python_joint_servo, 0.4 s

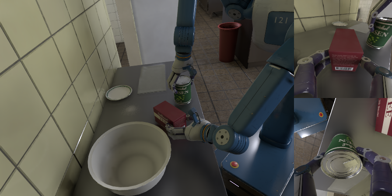R joints 149 12 126 -42 -29 47, 422 -293 859, -4 -15 -99, 97 -26 0, 70, tips 0 -48 146, 12 39 146, -12 39 146. L joints 98 -21 55 88 -67 -45, 588 -183 821, -11 -93 -36, -99 12 0, 60, tips 0 43 145, 12 -34 146, -12 -34 146. Torso joints 658. Camera 984 195 1335, -49 -66 -57, -73 67 -15
right.servo_j([2.607, 0.209, 2.207, -0.729, -0.509, 0.821])
right.gripper.move(0.070)
right.move_thumb(0.000, -0.048, 0.146)
right.move_index(0.012, 0.039, 0.146)
right.move_middle(-0.012, 0.039, 0.146)
left.servo_j([1.711, -0.369, 0.966, 1.531, -1.169, -0.794])
left.gripper.move(0.060)
left.move_thumb(0.000, 0.043, 0.145)
left.move_index(0.012, -0.034, 0.146)
left.move_middle(-0.012, -0.034, 0.146)
torso.move(0.658)

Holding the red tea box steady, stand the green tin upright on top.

right.servo_j([2.740, 0.174, 2.189, -0.555, -0.629, 0.667])
right.gripper.move(0.053)
right.move_thumb(0.000, -0.021, 0.142)
right.move_index(0.012, 0.019, 0.143)
right.move_middle(-0.012, 0.018, 0.143)
left.servo_j([1.711, -0.369, 0.967, 1.531, -1.170, -0.796])
left.gripper.move(0.045)
left.move_thumb(0.000, 0.034, 0.144)
left.move_index(0.012, -0.027, 0.145)
left.move_middle(-0.012, -0.027, 0.145)
